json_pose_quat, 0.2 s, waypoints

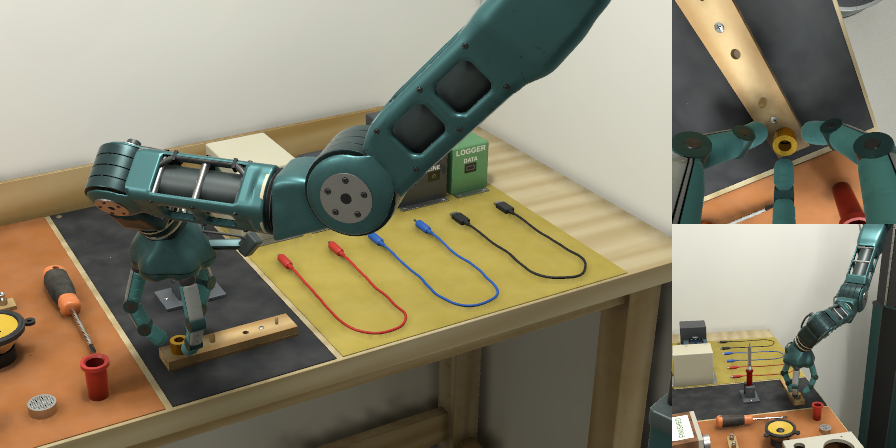R 527 151 38, 0 0 -100, -25 97 0, 34, tips 0 -25 152, 23 13 152, -21 12 152. Base. Camera -419 827 749, 63 -63 -44, -71 -70 -2
{"arm": {"position": [0.527, 0.151, 0.038], "rotation": [0.000, -0.123, 0.992, -0.001], "gripper": 0.034, "thumb": [0.000, -0.025, 0.152], "index": [0.023, 0.013, 0.152], "middle": [-0.021, 0.012, 0.152]}, "base": [0.000, 0.000, 0.000]}

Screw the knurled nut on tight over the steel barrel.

{"arm": {"position": [0.527, 0.151, 0.032], "rotation": [0.001, -0.124, 0.992, -0.001], "gripper": 0.026, "thumb": [0.000, -0.021, 0.152], "index": [0.019, 0.011, 0.152], "middle": [-0.017, 0.010, 0.152]}}
